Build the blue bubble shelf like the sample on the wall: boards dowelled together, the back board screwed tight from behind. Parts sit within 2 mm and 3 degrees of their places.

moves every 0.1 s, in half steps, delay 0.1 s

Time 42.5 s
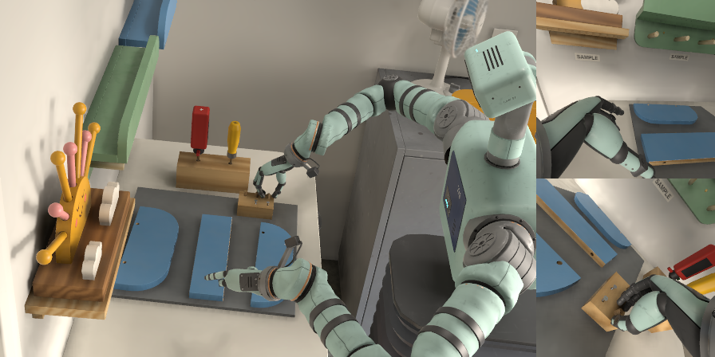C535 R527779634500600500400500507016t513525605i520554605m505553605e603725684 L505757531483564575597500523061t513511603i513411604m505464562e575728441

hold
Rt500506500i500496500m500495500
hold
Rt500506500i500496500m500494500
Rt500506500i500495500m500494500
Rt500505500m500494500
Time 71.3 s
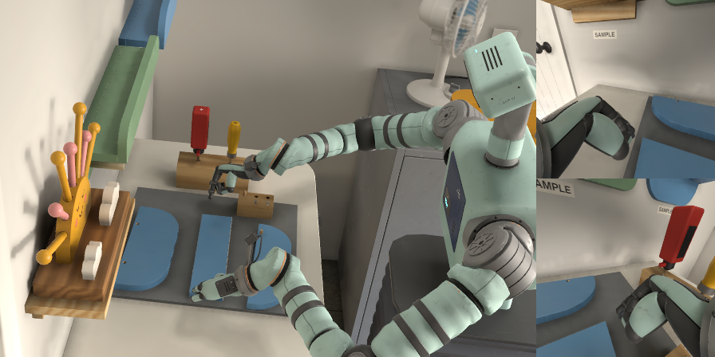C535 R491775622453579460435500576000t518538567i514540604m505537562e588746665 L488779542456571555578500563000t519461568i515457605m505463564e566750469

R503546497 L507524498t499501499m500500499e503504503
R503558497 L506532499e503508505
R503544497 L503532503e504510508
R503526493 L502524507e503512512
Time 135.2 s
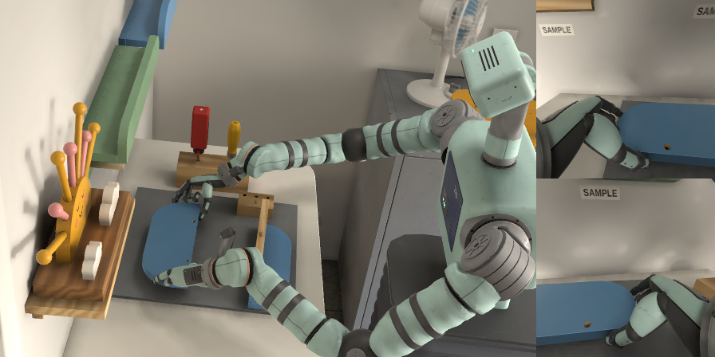C535 R479777611467571438412500547045t509504605i509584604m505538553e583749658 L476777552472571564592500540046t513500605i512419605m506464563e570763491

R556436481497502500500 L550434504503508500500i504520501m499500499e504502485
R567436480497502500500 L562432503501508498500i504521501e507504482
R576444479 L570440502500508500500
R582454478498500499500 L578450501501508498500i504521501
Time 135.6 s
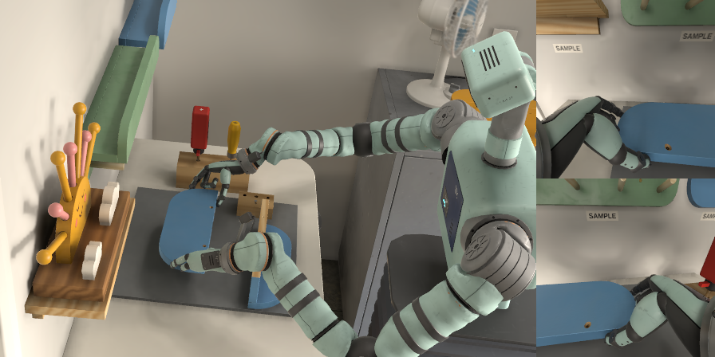C535 R491764609465571439413500550045t509504605i509584604m505538553e590749665 L487764551473572564593501538046t513500604i513419605m505464562e573765487

R587468480 L586466502
R587480480 L588480502t503493501i504522501m500499501
R576488482 L576488502
R562492483 L562492503t503492501e527514491
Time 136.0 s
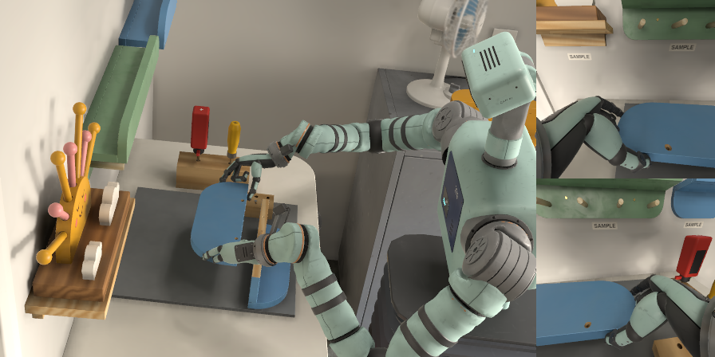C535 R509759608465571439414501550045t509504605i509584604m505538553e599750670 L505758549474572565593500537046t514500604i513420605m505463562e582771486

R545496485 L546496503i503522500m501500501e519510492
R530496485 L532498505
R516496487 L518498507i503522500
Li504522500
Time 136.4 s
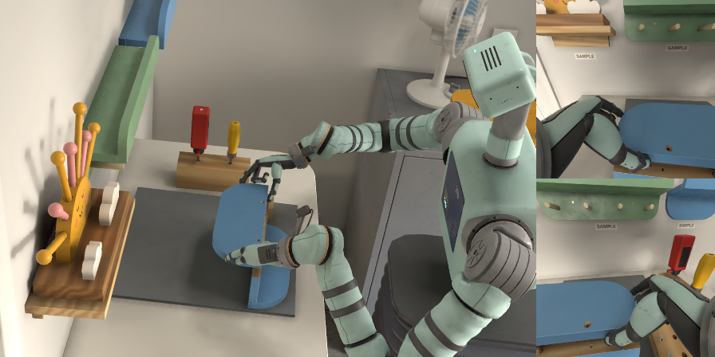C535 R518758607465571439414501550045t509504605i509584604m505538553e603751672 L513758548475572565593500537046t513501604i512421605m505463563e585773485

Lt504490500
L505496509502504501500
hold
hold
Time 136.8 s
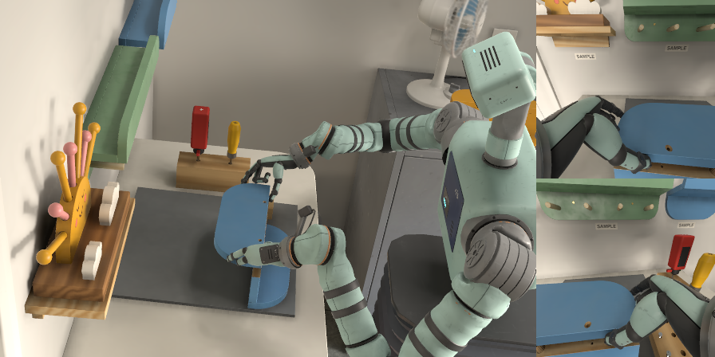C535 R518758607465571439414501550045t509504605i509584604m505538553e603750672 L513758548474572565593500536046t514501604i513421605m506463563e586773485

R506502487 L508504506m500501500
R506508487 L509510505t504489501i504523501
R506508487 L508508506m499501500
R504506488 L505506509
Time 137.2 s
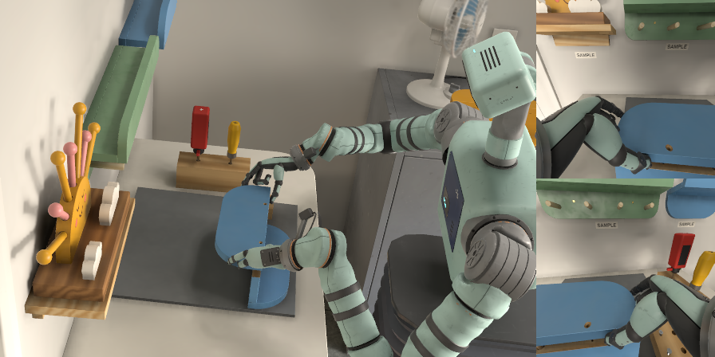C535 R518760607465571439414501550045t509504605i509584604m505538553e604751672 L513759548475572565593500536046t514501604i513420605m505464563e587773484

R502506488 L504506508t503488501i504523500
R502506488 L504504508
R503506487t506515500 L505504509
R504506488 L505506509t503488501m500499500
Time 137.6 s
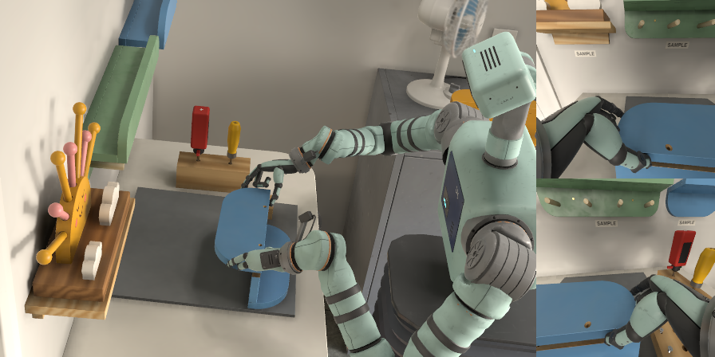C535 R518762607465571439414501550045t509504605i509584604m505538553e605752671 L513761548474572565593500536045t514500604i513420605m505464562e588774483

R503506490e498500499 L505506509i504524500
R502506488 L505506509
R502504488 Lt503488500m501500500
hold
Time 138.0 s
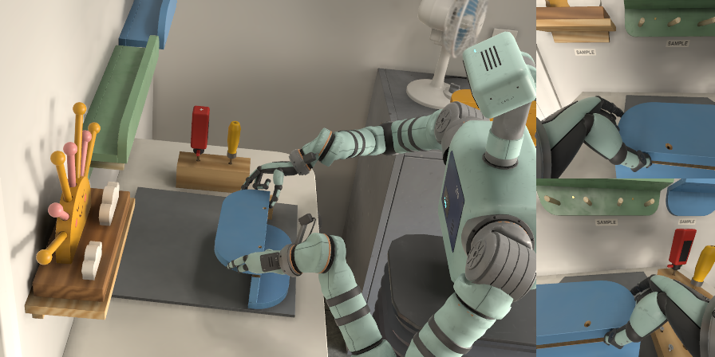C535 R518763607465571439413501550045t510504605i509584604m505538553e605752672 L514762548475572565593500536046t515500604i513420605m505463562e589774483

Li503525499
Lm500500501
Rt504511500i503482502 L504500508t502490501i503523500
R505500491t501504500i501494501 L505500507t502493501i503520502
R505500494t500499500i500501500 L507500503t502493502i503519503
R507500498t500498500 L508500499
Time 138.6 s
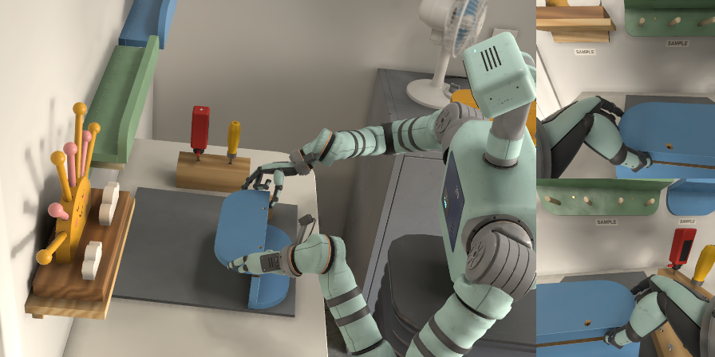C535 R519763606465571439413501550046t510504605i509587603m505538553e606752672 L514763547475572565593500536046t516500605i514420606m505463562e589774482

R509500502t500497500i500500501 L510500498t501494501i502519502m500500501
R511500506t500497500i500500501 L509498495t500495501i501517502
R509500508 L506498492i501514501
L504490488t500495501i501510501
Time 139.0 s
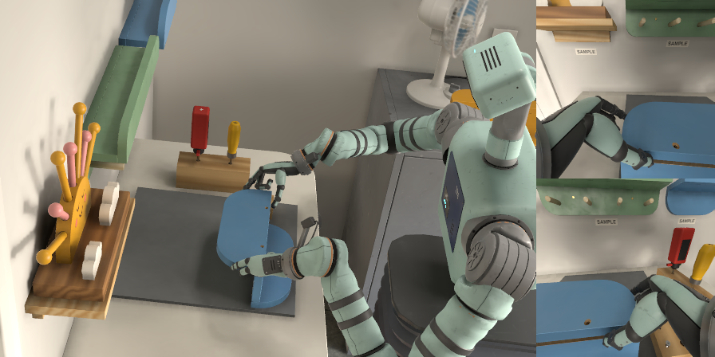C535 R520763608466571438413501549049t510501605i509587604m505538553e608752673 L515763546475571566594500535042t516500605i515428608m505463563e590774481

Ri500501500 L505480484t500497500i500505500
L515464484503506500500t500499500i500500499
R503496500 L530454488504510501500t499501500i498495499
Rt501497500i501499500m500499503 L559472496504514501500t497506499i497487498e519502477
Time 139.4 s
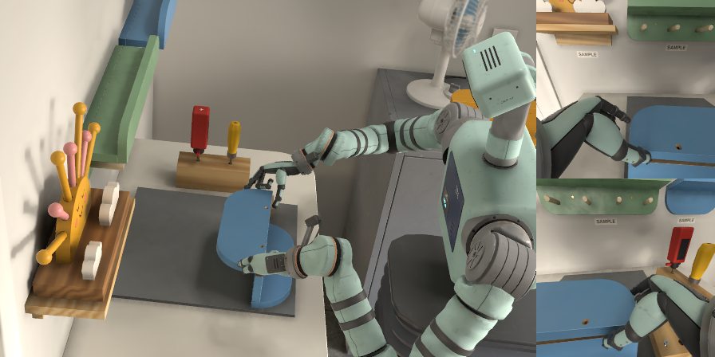C535 R520763608466571438413501549050t510500605i509588604m505538553e608751673 L518756543478570568595500531038t516497606i515431608m505463563e590774479

Rt502496500i503497501m500499506 L586500505506518502500t497507499i497486498
Rt502496500i503497501m500499506 L589526520507520501500i498489498
Ri502498501m500500505 L576548533507520501500
Ri502497501m500500502 L552566544507518501500
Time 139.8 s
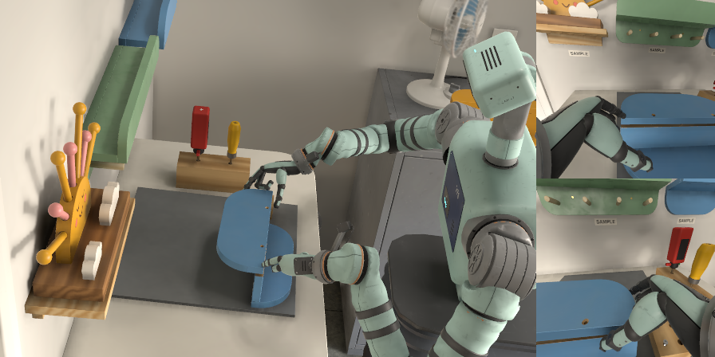C535 R520763608466571438413501549053t512496605i511586604m505537559e608751673 L536761548487567573598500518051t513504605i513417605m505463563e603777474

Rm500500502 L530576549507516501500t500501500
Ri501496501m500500502 L515570535504510501500
Rm500500503 L509560517502506501500
L505544504
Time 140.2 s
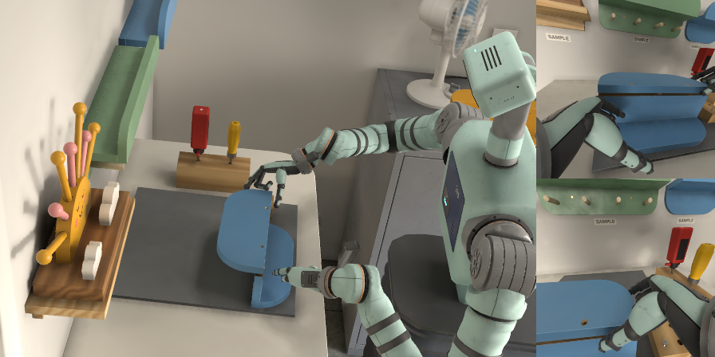C535 R520763608466571438413501549053t512496605i512585605m505536560e608751673 L540777556492564576600500510052t513505605i512417605m505463563e613779474

Ri501496502 L501532498
R502496504 L501524498
R501492511 L501516498e501498493
R501482511 L501512498
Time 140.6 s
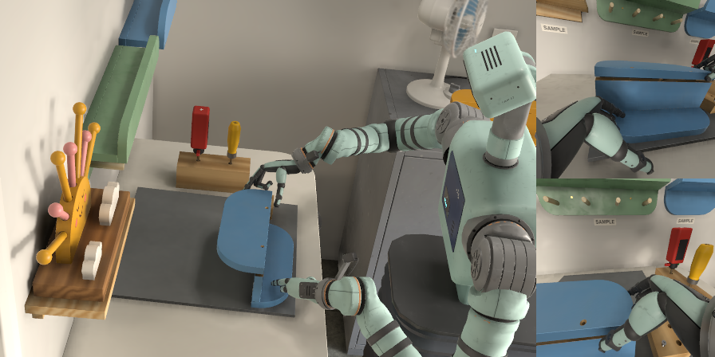C535 R520763610466571438413501549051t512496605i513582606m505537562e608750674 L540783556493564576600500509052t513505605i512417605m505463563e615779472

R501470508i500500499m500500499 L501512498
R503458503t500499500i499502499 L503508497
R503454500m500500499 L501508498
R498470499i500502500m500500501
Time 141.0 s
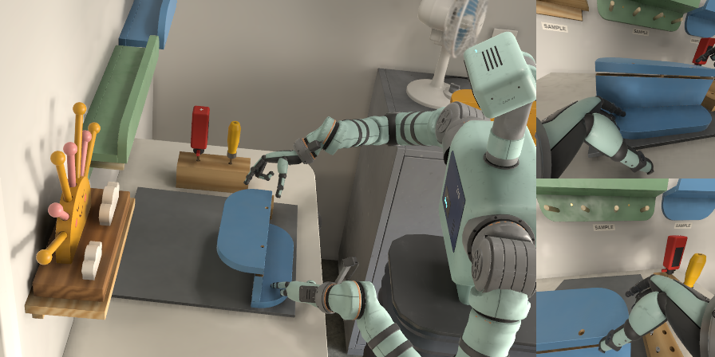C535 R521755611466571438413501549052t512495605i512583605m505537562e606746677 L541784556492564576600501510053t513505605i515415605m505463563e615779472

R498488499m500500501
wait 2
Li496502500
hold
R498498499 Li495502500
R497498500
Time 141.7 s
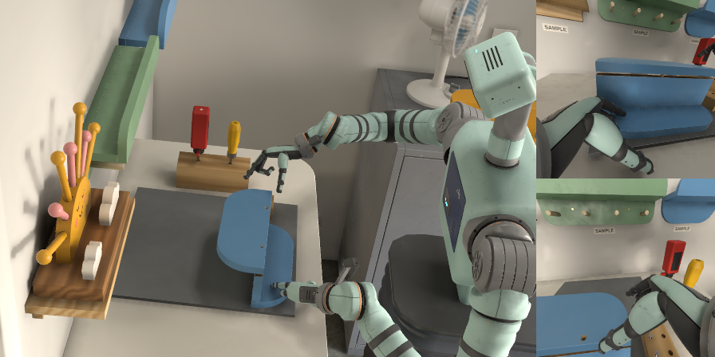C535 R520754611466571438413501549053t512495605i513584606m505537562e606745677 L540784556491564576600502510053t513505605i515416605m505463563e616779472

Li495502500
Li494502500
hold
hold
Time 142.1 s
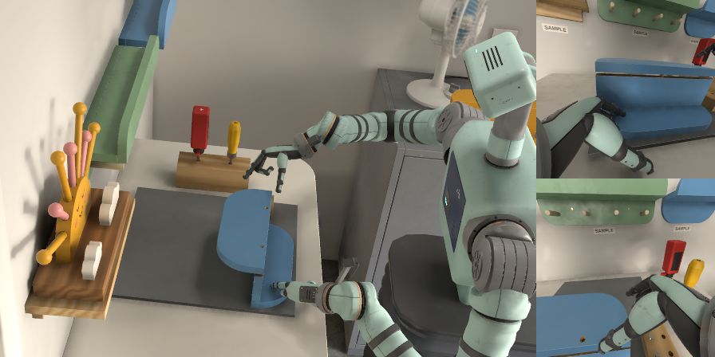C535 R520754611466571438413501549053t512495605i513584606m505537562e605745677 L541784556491564576600502510053t513505605i514416606m505463563e616779472

R505496481500506500500t501505500i500496500 Li494503499
R507494462499512502500t501510500i500491500
R508492445499518502500t501511500i500491500 Li494503499
R511492435499522502500t500509499i500491499
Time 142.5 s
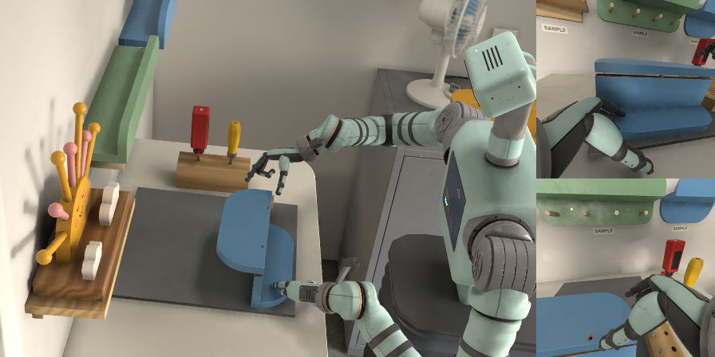C535 R521753606462570440416501555043t513501605i513577606m505537562e601751671 L540784556491564576600502510053t513505605i513416605m505463563e615779472

R512490430497522503500t500510499i500491499
R515490430497522503500t500510500i500490500 Li494504500
R514492432499522502500t500511500i500488500e468562387
R511492432500522503500t500507500i500492500e485570362
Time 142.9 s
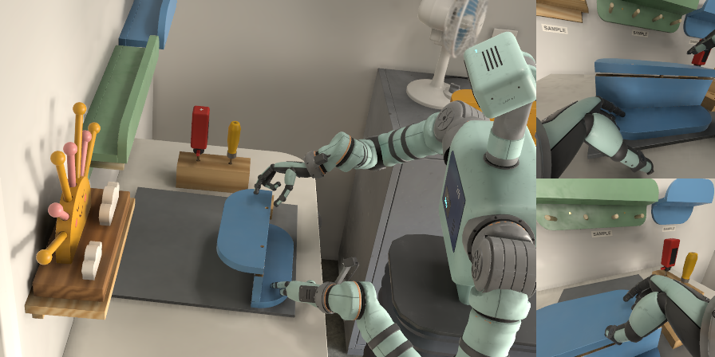C535 R523752591450568446427500568026t513512604i513566605m505537562e592763651 L540784556491564576600502509053t513505605i513416605m505463563e615779472

R513494433500522503500t500507499i501492499m500500499e503564356
R513496439499522502500t500499500i500498500m500499500e514546370 Li493504501
R511506455499516502500t500503500i500498500m499500500e514524419
R506516474500508500500t500505499i500494499m499500500
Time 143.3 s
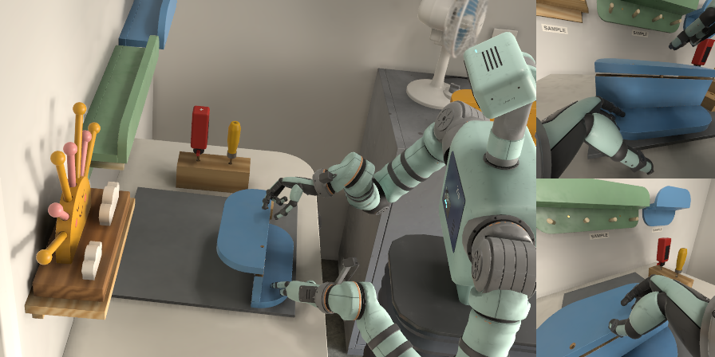C535 R526751578442567455439500579016t513518604i513558605m505536562e594773625 L540784556491564577600502509053t513505605i513416605m505463563e615779472

R503518490500504500500t501519495i502481494m500500498 Li493504500
R501516498t499500500i499500500m501500500
R500514500t501509498i501493498m501500499
R500514500t499492502i498511503m500500501
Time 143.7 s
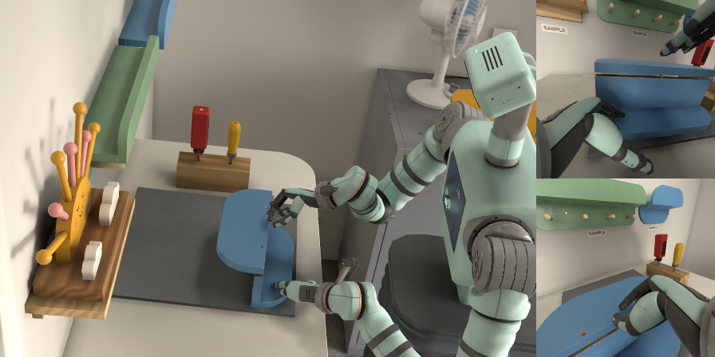C535 R526755576440567456441500581003t513527603i514549603m505536561e595774625 L540784556491564577600502509053t513505605i513416606m505463563e615779472

R501516498i499507502
R500514500i499508502 Li494504499
R500512500t500496501
R500512500
